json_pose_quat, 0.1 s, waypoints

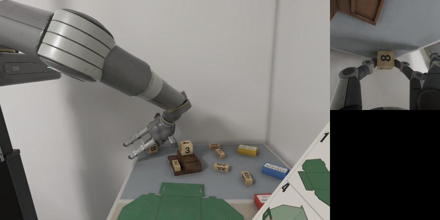R 429 303 40, -46 45 -77, -76 -65 7, 38, tips 0 -31 175, 30 118 162, 0 30 177, -30 119 162. Base. Camera 582 -465 392, -11 96 -24, 99 10 -6
{"arm": {"position": [0.429, 0.303, 0.040], "rotation": [0.111, -0.849, 0.404, 0.321], "gripper": 0.038, "thumb": [0.000, -0.031, 0.175], "index": [0.030, 0.118, 0.162], "middle": [0.000, 0.030, 0.177], "ring": [-0.030, 0.119, 0.162]}, "base": [0.000, 0.000, 0.000]}

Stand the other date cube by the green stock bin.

{"arm": {"position": [0.426, 0.272, 0.064], "rotation": [0.069, -0.881, 0.404, 0.238], "gripper": 0.023, "thumb": [0.000, -0.010, 0.168], "index": [0.030, 0.108, 0.169], "middle": [0.000, -0.002, 0.165], "ring": [-0.030, 0.108, 0.169]}, "base": [0.001, 0.000, -0.001]}
